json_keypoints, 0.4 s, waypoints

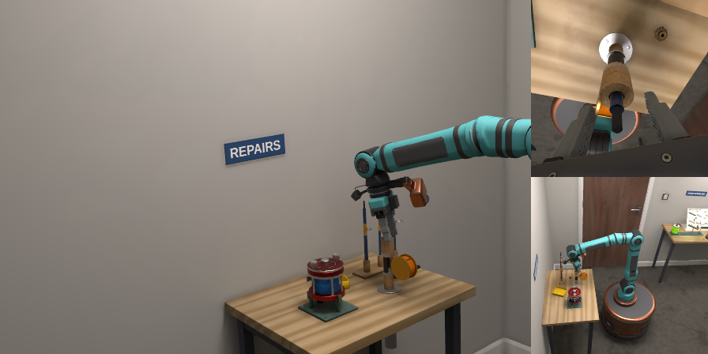R 560 130 177, -18 -12 -98, 63 -77 -2, 60. Base. Camera -817 1087 722, 91 -37 -20, -40 -92 -8
{"arm": {"points": [582.2, 144.5, 294.0, 535.1, 160.7, 177.8, 585.6, 99.2, 176.0]}, "base": [0.0, 0.0, 0.000]}

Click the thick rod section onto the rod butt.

{"arm": {"points": [546.5, 57.6, 361.7, 491.0, 85.5, 253.7, 552.3, 64.4, 237.4]}, "base": [0.0, -0.1, 0.000]}
